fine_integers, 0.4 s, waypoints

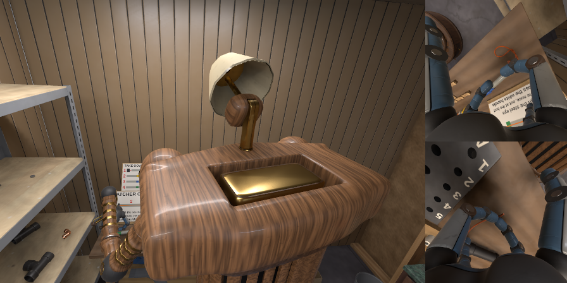R 457 -182 24, -1 0 -100, 18 98 0, 0, tips 0 -7 163, 120 0 174, 0 8 163, -121 0 174. L 592 504 107, -1 0 -100, 15 99 0, 29, tips 0 25 162, 140 0 163, 0 -24 161, -143 0 160. Base. Camera -453 298 1127, 86 -33 -39, -33 -94 5
45684,-18232,2377,-2822,-31232,45,0,0,-746,16328,12036,5,17427,15,842,16326,-12125,-22,17421,59249,50362,10733,-2301,-31238,-13,2902,0,2497,16178,13980,-4,16296,-4,-2366,16107,-14281,0,16040,0,0,0

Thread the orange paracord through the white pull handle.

45562,-17977,1777,-3106,-31199,38,0,0,-361,16031,12043,4,17420,15,274,15935,-12114,-23,17402,61481,51267,7333,-9369,-29987,-6,2804,0,2441,16298,14496,-4,15804,83,-2531,16224,-14602,0,15718,7,63,-1
